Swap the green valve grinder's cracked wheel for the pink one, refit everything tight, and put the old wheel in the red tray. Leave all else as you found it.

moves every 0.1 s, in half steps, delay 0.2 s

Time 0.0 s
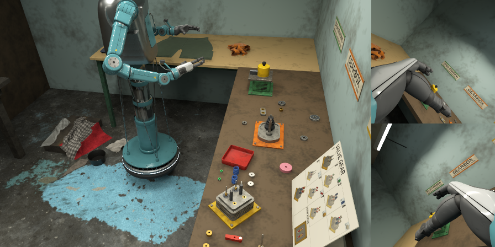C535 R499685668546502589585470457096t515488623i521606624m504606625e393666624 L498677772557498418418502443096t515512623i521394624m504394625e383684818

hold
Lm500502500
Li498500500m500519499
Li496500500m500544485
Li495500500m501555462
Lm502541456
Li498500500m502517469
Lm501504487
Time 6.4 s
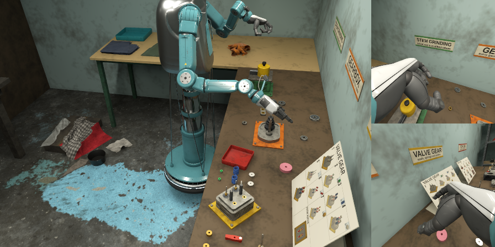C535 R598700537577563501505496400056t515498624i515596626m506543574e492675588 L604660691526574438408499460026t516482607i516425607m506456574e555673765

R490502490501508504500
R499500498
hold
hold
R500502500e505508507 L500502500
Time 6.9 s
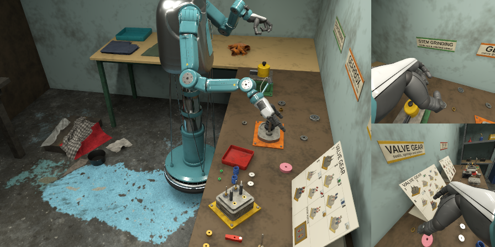C535 R592701528571570490487500401056t515498624i515596626m506543574e495675588 L604660692527576440409500460026t516482607i516425607m506456574e557671765

R500510500e511524519 L502510499e488522486
R500522500e515540526 L502522499e480542475
R500534500e518554526 L500534500e481556472
R500544500e518562526 L500544500e483562475
R503552501e518564526 L500552500e480566478
R501556502e518560526 L500556500e476566480
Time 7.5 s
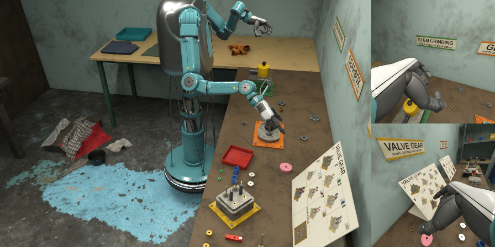C535 R592705528571570491487500401056t515498624i515596626m506543574e498682593 L604664691526576440409500460026t516482607i516425607m506456574e554678761

R500552500e515556521 L500552500e482560481
R499544498e513552515 L500544500e490554482
R500544500e511550512 L500542500e493552483
R500540500e510548510 L500542500e495550482
R500542500e511550512 L500544500e494552485
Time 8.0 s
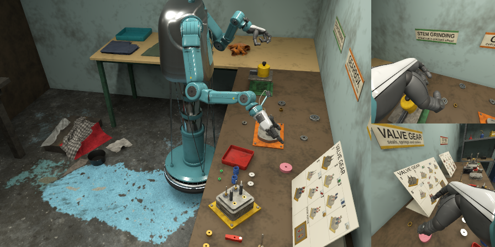C535 R592718528571570491487500401056t515498624i515596626m506543574e502698598 L605677691526576440409500460026t516482607i516425607m506456574e549695756

R500544500e512550511 L502544499e493552483
R500542500e511550509 L502542499e495550482
R500542500e511548509 L500542500e496550483
R500542500e511548509 L500542500e494550485
R501542502e512548511 L500542500e493550483
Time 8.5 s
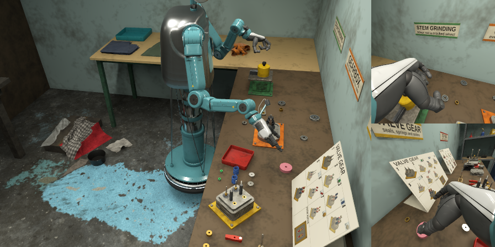C535 R592730528571570491487500401056t515498624i515596626m506543574e504711601 L605689691526576440409500460026t516482607i516425607m506456574e547709752

R500542500e512548511 L500542500e495550482
R500544500e512550511 L500544500e494550480
R500544500e512550511 L500546500e491552480
R500542500e515550511 L500542500e491552477
R500542500e516550513 L500540500e490550475
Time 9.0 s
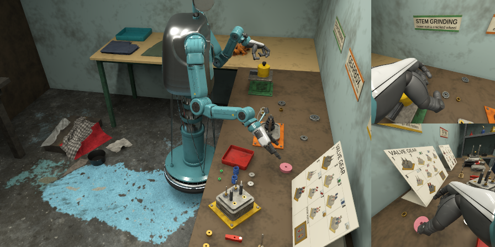C535 R592741528571570491487500401056t515498624i515596626m506543574e507724604 L605700691526576440409500460026t516482607i516425607m506456574e545722748

R500536500e518548512 L498538501e491548472
R500528500e517546510 L497528499e495542467
R500516500e517532510 L499516498e492528467
Re514514510 L500504500e489510476
hold
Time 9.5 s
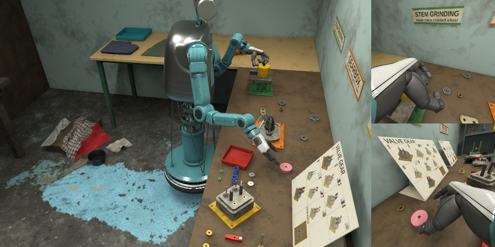C535 R592751528571569491487500401056t515498624i515596626m506543574e511737607 L604710692526576440409500460026t516482607i516425607m506456574e543735741

hold
hold
hold
R512514499t500502500
R525528497t500506500i500497499
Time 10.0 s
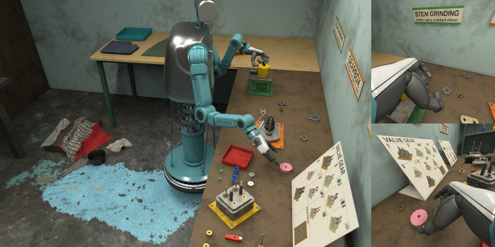C535 R592751528571569490487500401056t515498624i515596626m506543574e513738609 L604710692527575440409500460026t516482607i516425607m506456574e541736738

R535540495
R540546494500502500500i500496500
R535546495t500505501i500496501
R529542497t500501500i500497500
R519536499i500499500
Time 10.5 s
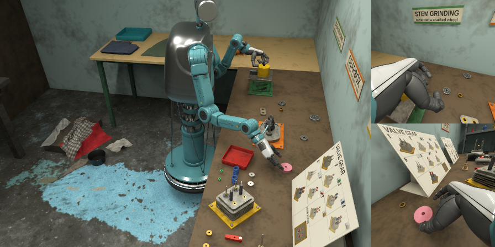C535 R598759527571570490486500401049t515504624i515592625m506543574e518738609 L604710691527576440409500460026t516482607i516425607m506456574e541736738

R512528499t500498500
R504516499
hold
Rt499500500
hold
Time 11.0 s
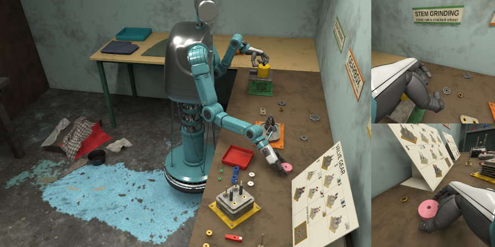C535 R603766526571569490486500401047t516504625i515590626m506543574e523737609 L604710692527575440409500460026t516482607i516425607m506456574e541736738

hold
Rt499504500i500496500
hold
Ri500496500
Rt499504500i500495500
hold
Rt499504500i500495500
Ri500495500
Rt499504500
Ri499495500
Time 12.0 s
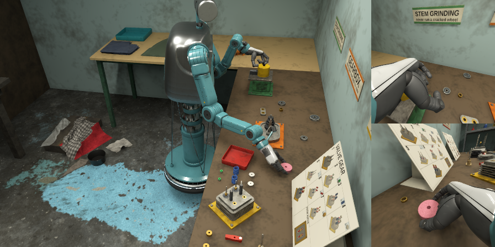C535 R603766526571569490486500401039t517509625i516583626m506543574e523737609 L604710692527575440409500460026t516482607i516425607m506456574e541736738

Rt498504500i499501500
hold
R501504502t499503500i500496500
Rt500510499i501488499m500500497
R500504500t500517498i501481497
R500496500t500518498i501481497m500500497
R500484500t500519497i501480496m500500497
R500464500m500500497
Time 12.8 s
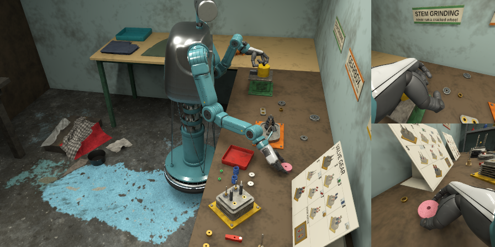C535 R603766526571569490486500401034t516512625i516579625m506543572e523737609 L604710692527575440409500460026t516482607i516425607m506456574e541736738

R500448500m500500497 L500500500
R499434498500498500500t501520497i503481497m500500497
R501422497500494500500
R502410499500490500500m500500497e492486464
R502400503500486500500
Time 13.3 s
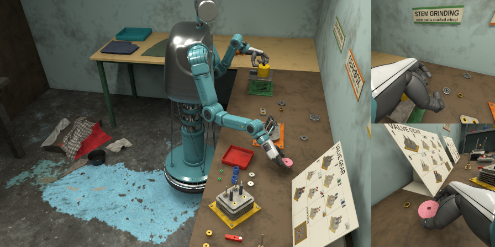C535 R603757526571570490486500401033t515512624i515578625m506543568e523736608 L604710692527575440409500460026t516482607i516425607m506456574e541736738

R502398518500484500500
R507406542500482500500m500501498
R512428570501482502500
R514454590501484502500
R517476602500484500500
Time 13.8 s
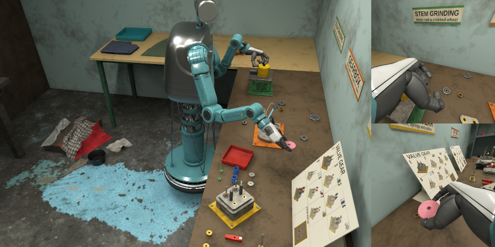C535 R604730532571570500500500400034t515513624i516579625m506544564e522733601 L604710691527576440409500460026t516482607i516425607m506456574e541736738

R518488607500484500500
R517492610502486499500e493518536
R517492610502486499500
R519492608501484502500
R519492608501484502500
